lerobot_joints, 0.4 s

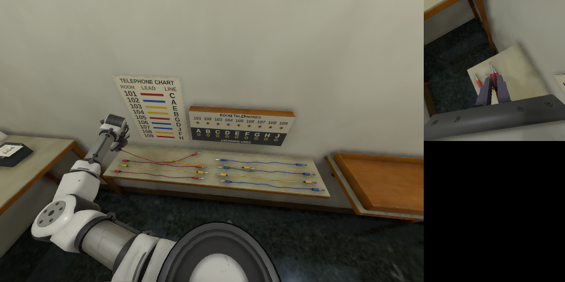R joints -83 81 86 73 -54 -79 -67, 692 554 130, 12 47 -87, 97 -26 0, 13. Torso joints 655. Base. Camera 250 8 689, 70 7 -71, 10 -99 0
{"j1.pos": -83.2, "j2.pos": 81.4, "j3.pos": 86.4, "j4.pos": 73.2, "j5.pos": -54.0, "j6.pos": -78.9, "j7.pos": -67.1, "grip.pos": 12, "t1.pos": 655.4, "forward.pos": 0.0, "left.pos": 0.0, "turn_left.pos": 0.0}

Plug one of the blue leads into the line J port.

{"j1.pos": -71.3, "j2.pos": 78.7, "j3.pos": 86.5, "j4.pos": 50.9, "j5.pos": -53.6, "j6.pos": -69.3, "j7.pos": -60.3, "grip.pos": 0, "t1.pos": 654.3, "forward.pos": -0.1, "left.pos": -0.1, "turn_left.pos": 0.0}
